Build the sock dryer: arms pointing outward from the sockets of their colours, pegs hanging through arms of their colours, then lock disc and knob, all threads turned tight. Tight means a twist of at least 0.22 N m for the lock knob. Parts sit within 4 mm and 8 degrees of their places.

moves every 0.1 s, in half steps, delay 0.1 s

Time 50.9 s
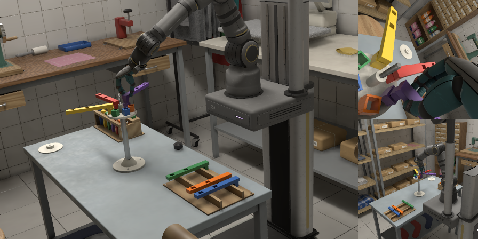C521 R441630670500599511411495545015t513525604i518552605m503553605e527549689

R499526502
R500518500
hold
hold
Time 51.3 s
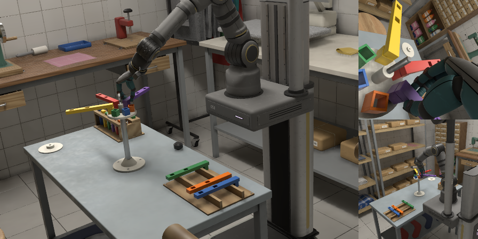C521 R441635670501599512411495545015t513525604i518552605m503553605e525550687

hold
Rt501508498i499494499m500497499
R499498502t500499500i500499500m500499500
Ri500501500m500501500
R499492502t500499500i500502500m500502500
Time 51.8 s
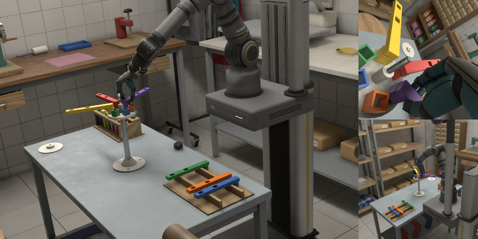C521 R441634670501599512411495545017t513524604i518553606m503554606e525550687

R500472500t500499500i500502500m500503500
R501446498t500498500i500503500m500503500
R511418491500504500500t500497500i500503500m500503500
R526410483500508500500i500503500m500503500
